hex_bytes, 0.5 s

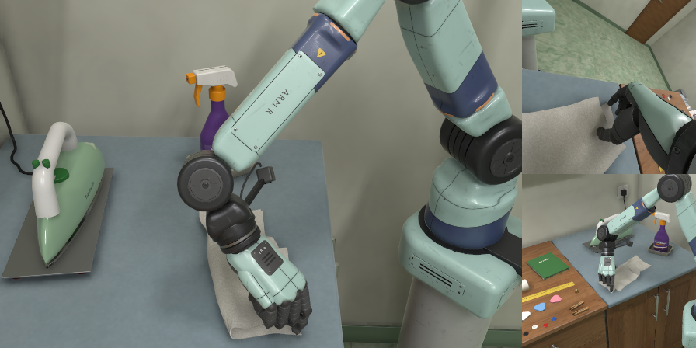R 24 619 520, -2 100 1, 81 2 -58, 33, tips 15 14 124, 15 80 126, 7 43 75, -10 40 66, -21 39 60. Camera 635, 0 57 82, 100 0 0

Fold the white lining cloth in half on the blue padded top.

8387FD80B7CF7F99ACA5480080080080080D7F8800800800800800800800800800
